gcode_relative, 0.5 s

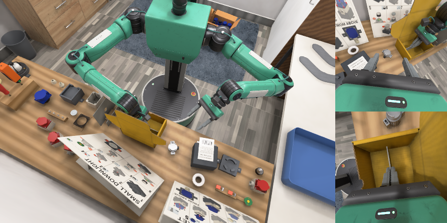R 607 -17 54, 5 39 -92, 99 -16 -1, 2. L 578 217 210, 56 -54 -63, -70 -72 -1, 70. Base. Camera 965 154 964, -47 -8 -88, -26 97 5

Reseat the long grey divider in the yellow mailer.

T1 G91 G1 X0.0 Y-0.5 Z-7.2 A0.1 B-0.5 C0.0 S0.0
